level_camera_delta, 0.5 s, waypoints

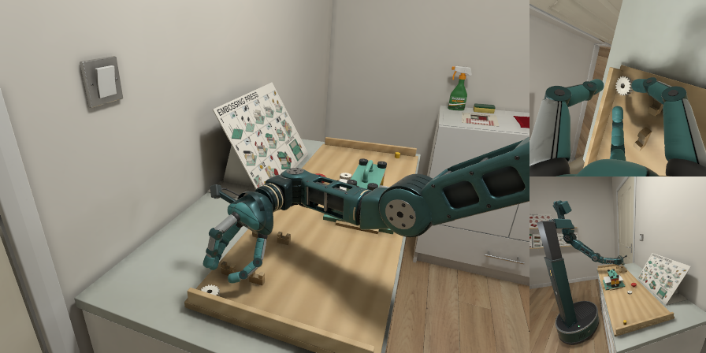R -91 459 587, -54 64 -55, 44 77 46, 48, tips 0 -32 152, 28 16 152, -28 16 153. Base. Camera 528, 0 42 91, 100 1 0

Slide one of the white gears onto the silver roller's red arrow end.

R477530473500499499501t500500500i500500500m500501500 B500500500
